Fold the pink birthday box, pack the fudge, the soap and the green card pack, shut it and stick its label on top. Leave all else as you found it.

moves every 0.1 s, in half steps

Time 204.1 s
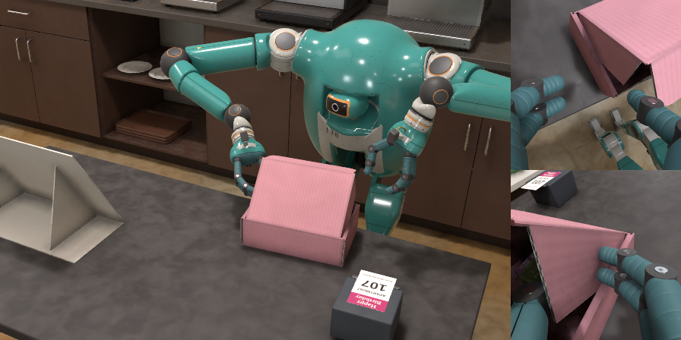C528 R502702595521544413403515484002t500489646i512510647m488508647e443659702 L573684577458590493442479579062t500540645i512461646m488461646e673647591

L458448500494546469500
L433466517490546472500i500499500
L422482528489542476500m500499500
L430488527490536483500
L453494520493524489500
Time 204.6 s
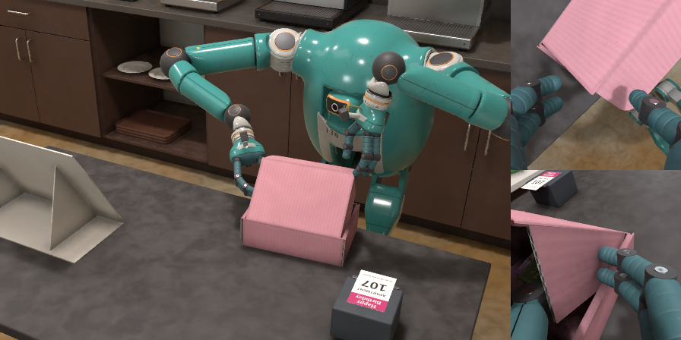C528 R502702595522544413403515484002t500489646i512510647m488508647e443659702 L557677583477597498474496596065t500542645i512459646m488460646e642647578

L481498509
hold
hold
L479510509494504497500
Rt500511495i500489496m500493498 L459518521491508495500
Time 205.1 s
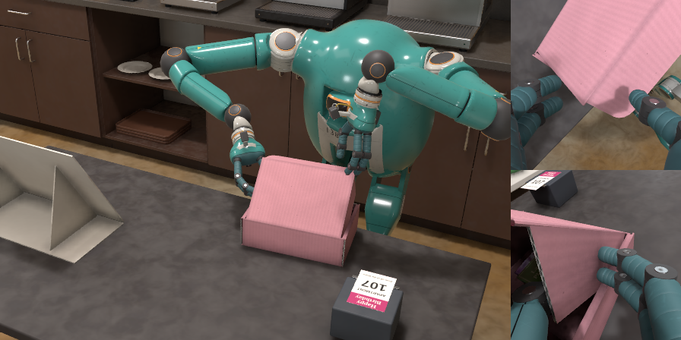C528 R502702595521544413403515484002t500490646i512510647m488508647e443659702 L553678585479598496478500597065t500542645i512459646m488459646e636646578

Rt500504498i500496498m500498499 L450524524495510491500
Rt500499500i500501500m500501500 L457528518505508491500
Rt500498500i500502500m500502500 L473526508517504490500
Rt500497500i500504500m500503500 L490520499523502491500
Rt500496500i500504500m500504500 L499512496517500494500
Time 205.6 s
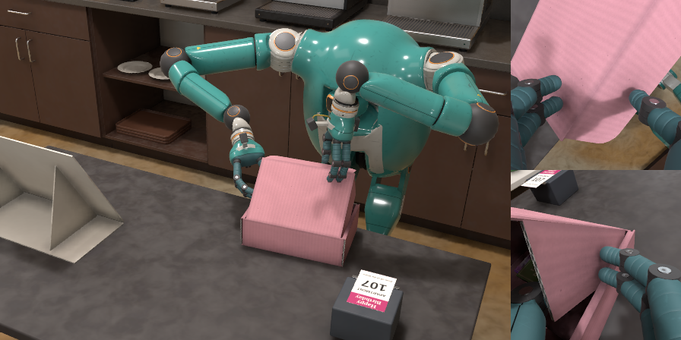C528 R502703595522545414403516483008t500486646i512512647m488510647e443659702 L546684588487599506482492598065t500542645i512459646m488459646e624649577

Rt500489499i500511499m500513499
Rt500489499i500511499m500513499 L500502500
R500500502i500508500m500510500
R504500515506500499500t500497500
R508498529513502496500e498494514 L500502500498500502500
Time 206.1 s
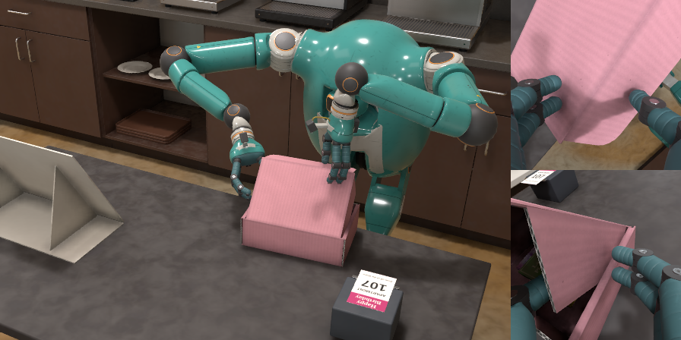C528 R502703597523548415403517483032t500475645i512523647m488523647e443658702 L546684588488599508482490598066t500542645i512459646m488458646e624650577

R512496544517502492500e497490524 L502508502491500505500e510496499
R513496554521502491500e496476526 L503512506485500506500
R501494553524508487500e496464528 L501510504489500505500m500501501
R486494544527518481500
R467494538530528474500 Lt500501501m500502501
